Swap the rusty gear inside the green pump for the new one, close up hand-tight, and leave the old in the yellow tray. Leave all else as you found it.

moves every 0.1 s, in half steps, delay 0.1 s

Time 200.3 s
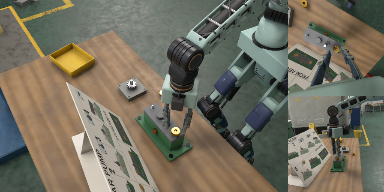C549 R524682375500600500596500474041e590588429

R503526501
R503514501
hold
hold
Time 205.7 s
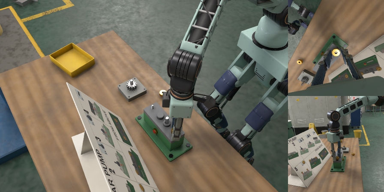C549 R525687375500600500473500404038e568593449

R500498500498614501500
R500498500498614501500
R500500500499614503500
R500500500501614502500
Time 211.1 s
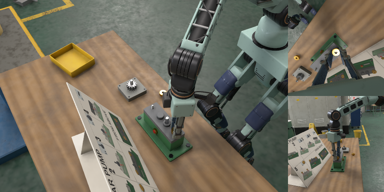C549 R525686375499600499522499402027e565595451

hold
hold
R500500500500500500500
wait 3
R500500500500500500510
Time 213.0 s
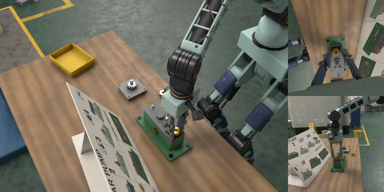C549 R525687375500600500414500449038e572590446

R500500500500614500500
R500500500500614500500
R500500500498614501500
R500498500498614501500
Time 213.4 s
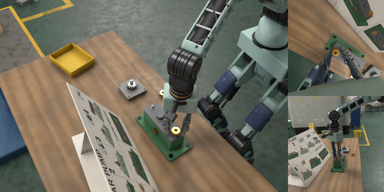C549 R525687375500600500406500533038e576589442

R500498500500614500500
R501500497500612500500
R502500499499614503500
R500498500499614503500e516496488
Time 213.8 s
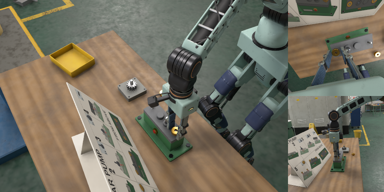C549 R525687375500600500465500594038e581588438

R500498500500614500500
R498502501500614500500
R502502499498614501500
R500500500498614501500
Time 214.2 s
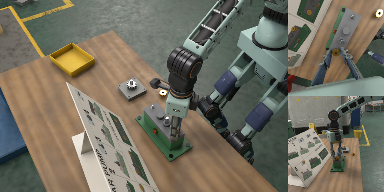C549 R525687375500600501549500587038e584588434

R498498501500614500500
R500500500500612500500
R502500499500614500500
R502500499500610500463
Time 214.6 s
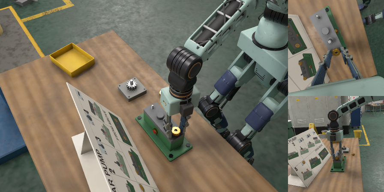C549 R525687375500600500598500518038e588589430

R500500500500574500500
R500500500501528502500
hold
hold
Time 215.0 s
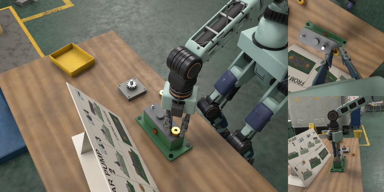C549 R525687375500600501596500474028e590589429

hold
hold
R500500500500500500500
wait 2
R500500500500452500500
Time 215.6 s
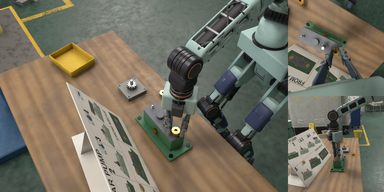C549 R525687375500600501597500474027e590589429

R501500502500402500500
R501500502500386500500
R498500501502388499500
R498500501502388499500
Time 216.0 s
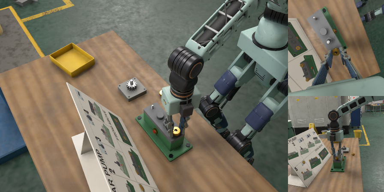C549 R525686375500600500586500551027e587588432

R498500501502386499500
R498500501502384499500
R498502501502386499500
R497502502502386499500
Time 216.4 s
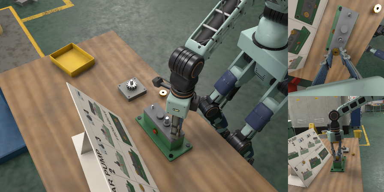C549 R525686375499600500517500599027e583587436

R497502502503386498500
R496502500503386498500
R497502499502386499500
R497502499502386499500e476508519
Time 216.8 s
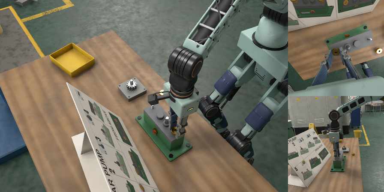C549 R525686375500600500435500576027e579588440

R497502499502386499500
R497502499502386499500
R497504499502384499500
R498504501502386499500
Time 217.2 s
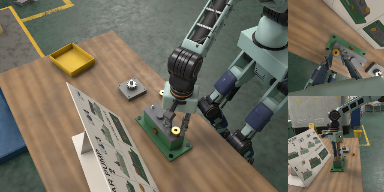C549 R525686375500600501400500498027e574590444

R498504501502388499500
R500504500502386499500
R500504500501386497500
R500504500502386496500
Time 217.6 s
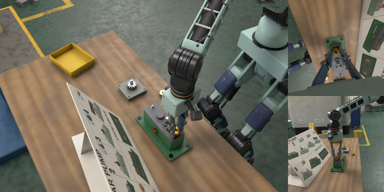C549 R525686375499600500437499422027e570591448

R500504500503388498500
R501504502503388498500e477518516
R501504502502392496500
R499504503502434496500
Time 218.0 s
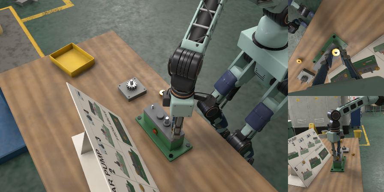C549 R525686375499600499516500401027e566594451

R499504503502478499500
hold
R501504502502500499500
hold
R501504502502500499511
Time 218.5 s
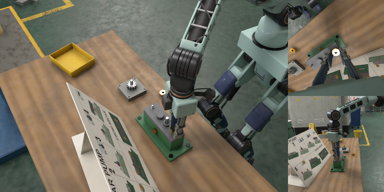C549 R525686375500600499526500403027e565595451

hold
hold
R500500500
R500500500500508500500
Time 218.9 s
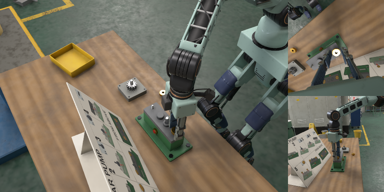C549 R525686375500600500526500403039e565595451

R500500500500550500500
R500500500499592503500
R500500500499610503500
R502498499498614501500
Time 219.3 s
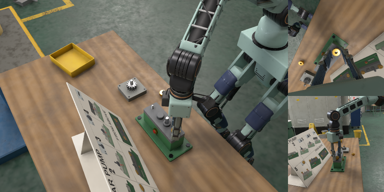C549 R525686375500600500469500405039e568593449

R500498500498614501500
R500500500499614503500
R500500500498614501500
R500500500498616501500
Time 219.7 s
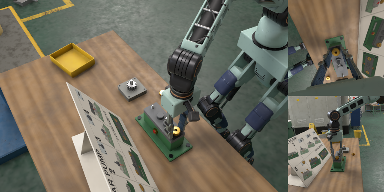C549 R525686375500600500407500463039e572590445

R500498500500614500500
R502498499500612500500
R500500500499614503500
R500500500499616503500
